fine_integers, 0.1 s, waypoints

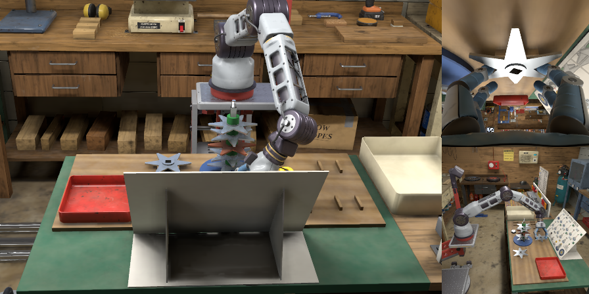R 982 -47 40, 0 -56 -83, 100 1 0, 71, tips 19 -43 147, 18 44 147, -18 42 147, -18 -42 147. Base. Camera 2215 -193 844, -88 7 -47, 7 100 3
98199,-4719,3970,18714,18866,-5787,7136,1890,-4344,14660,1842,4393,14661,-1842,4248,14672,-1842,-4233,14659,0,0,0

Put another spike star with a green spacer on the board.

98199,-4719,4570,18714,18866,-5787,7500,1890,-4648,14660,1842,4598,14661,-1842,4648,14672,-1842,-4633,14659,-1,28,-1
